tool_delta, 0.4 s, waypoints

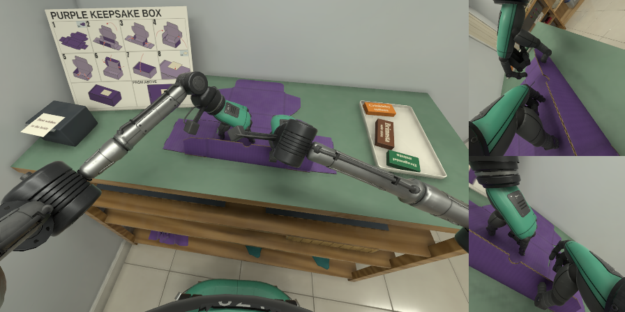R 106 418 364, 2 98 21, 18 -21 96, 33, tips 17 13 109, 16 80 109, 6 43 75, -9 40 66, -21 39 60. L 8 456 419, 3 98 20, -99 0 15, 56, tips 8 1 124, 11 -94 126, 6 -45 63, -10 -43 56, -22 -41 51. Base. Head 3 47. Camera 470, 0 79 61, 100 0 0

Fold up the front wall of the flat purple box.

R498527520501500500497t496503499m500500500r500501500l500500500 L506504521497503500485t507493502i504505501m500500500r500500500l500500500 B500500500 E501500
